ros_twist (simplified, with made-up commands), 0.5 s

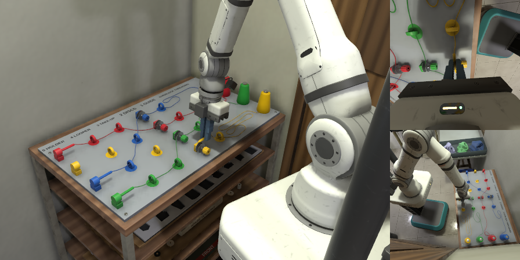R 489 8 49, -2 8 -100, -96 -27 -1, 6. Base. Camera -237 520 649, 70 -46 -55, -53 -85 2

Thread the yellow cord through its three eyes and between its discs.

twist: {linear: {x: -0.027, y: 0.119, z: -0.034}, angular: {x: 0.01, y: 0.00, z: 0.00}}
gripper: {position: 0.001}
cmd_vel: {linear: {x: 0.000, y: 0.000}, angular: {z: 0.000}}
